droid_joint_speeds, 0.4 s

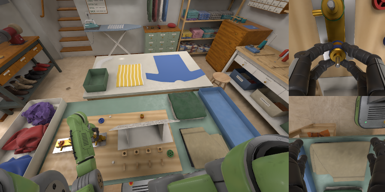R joints 85 -50 86 73 126 140 -49, 105 -497 185, 0 0 -100, 0 100 0, 126, tips 18 -74 147, 18 74 147, -18 74 147, -18 -74 147. L joints 21 -17 40 82 131 133 -74, 409 319 88, 0 -1 -100, 100 -7 0, 14, tips 19 16 146, 18 -14 146, -18 -10 146, -18 12 146. Torso joints 830. Base. Camera 108 -10 853, 65 -6 -76, -10 -99 0

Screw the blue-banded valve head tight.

[0.00, 0.00, 0.01, -0.01, 0.00, 0.01, 0.00, 0.00, 0.000, 0.000, 0.000, 0.000, 0.000, 0.000, 0.000, 0.000, 0.000, 0.000, 0.000, 0.000, 0.00, -0.11, 0.23, -0.18, 0.05, -0.08, -2.16, 1.00, 0.000, 0.000, 0.000, 0.000, 0.000, 0.000, 0.000, 0.000, 0.000, 0.000, 0.000, 0.000, -0.002, 0.000, 0.000, 0.000]
